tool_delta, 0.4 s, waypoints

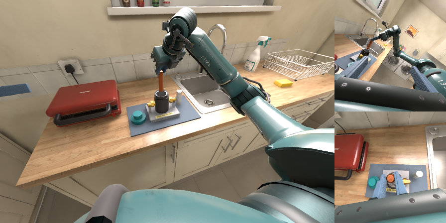R -28 214 494, -33 81 49, 83 0 56, 21. L -307 126 192, 88 7 47, 46 -37 -81, 110. Camera 461, 0 67 74, 100 0 0

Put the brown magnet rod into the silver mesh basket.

R481501528500500500491 L500500500
